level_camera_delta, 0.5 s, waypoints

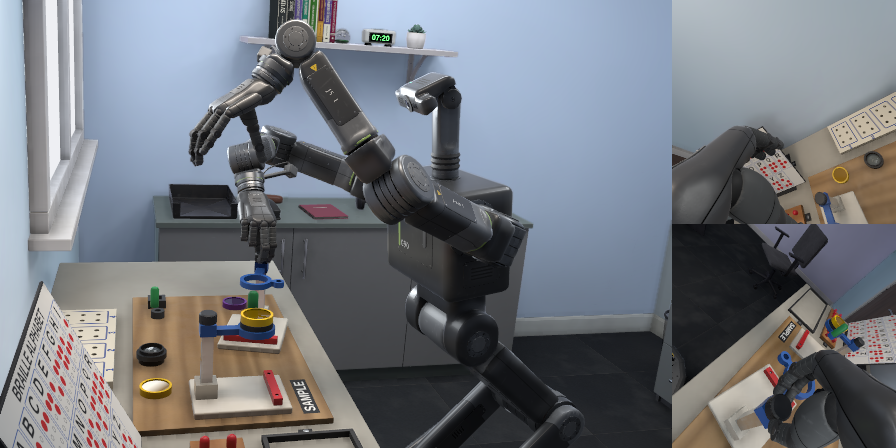R -128 489 1573, 0 100 0, 38 1 -93, 23, tips 14 27 124, 24 65 125, 6 65 125, -10 40 61, -21 40 55. L -167 225 1275, 0 100 0, 91 0 42, 96, tips 15 12 123, 21 -106 124, 4 -106 125, -13 -107 122, -28 -104 102. Base. Camera 669, 2 25 97, 100 -7 0

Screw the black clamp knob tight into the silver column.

R501499500500594500485t503511498i499493498m500494498r500500497l500500497 L500500500 B500500500
